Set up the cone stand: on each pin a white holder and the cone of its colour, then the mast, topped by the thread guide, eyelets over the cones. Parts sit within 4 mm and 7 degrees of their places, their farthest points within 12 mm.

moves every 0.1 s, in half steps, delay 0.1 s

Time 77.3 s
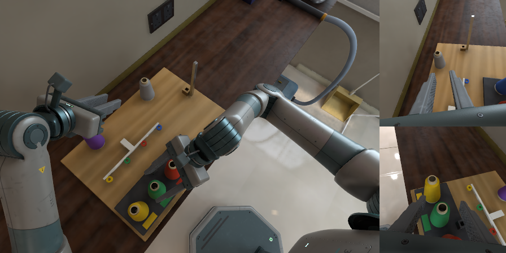C566 R486660272439573470457500590074e576655341 L457633325528571565592500460030e445636213

R597486605501508502500 L611504586500520500500e553494593
R597486603500508500500 L610504584500520500500
R597486603500510500500 L610504584500520500500
R596486601500510500500 L608504583502518499500
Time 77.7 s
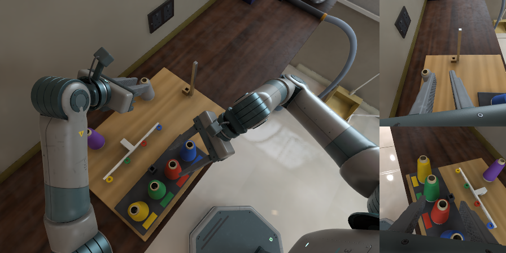C566 R502658290436572473461500592074e599654350 L476634340536571561586500450030e453635227

R596486601500510500500 L608504583502518499500
R596486601501508502500 L608506583503518501500
R595486604499508503500 L608506583501518502500
R594486602499510503500 L607510581501518502500
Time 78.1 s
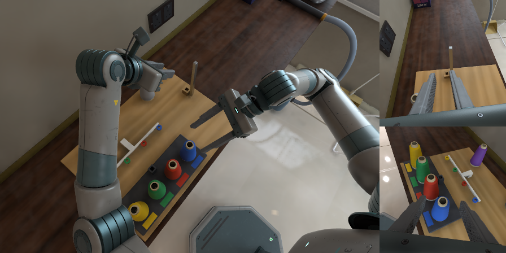C566 R518656307434572477466500594074e625651354 L494635355542571557580500441030e463631241

R592486598500510500500 L601514577500518500500e588472578
R585486590500508500500 L591518568502516499500e586478573
R567488572500506500500 L569522552502512499500
R547492550 L543520532
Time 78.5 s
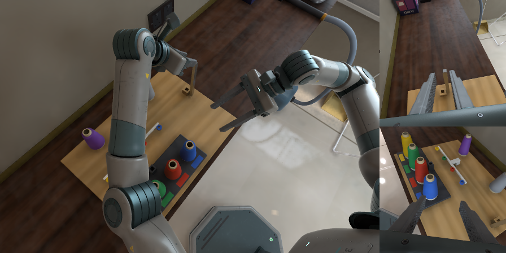C566 R534654324433571479471500596074e651644353 L511638368548571552574499432030e477626254

R525494524500504500500 L521512515
R510496509
hold
hold
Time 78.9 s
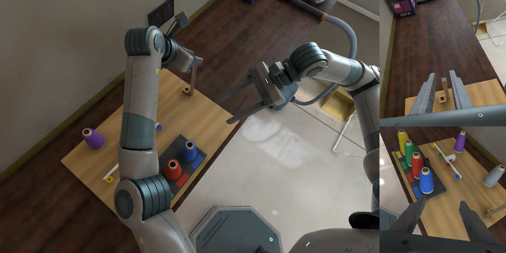C566 R538653329432571481473500596074e660641351 L515640371549571551573500431030e483626258

hold
hold
L500498496
R498500494 L497498493500502500500
R497500493
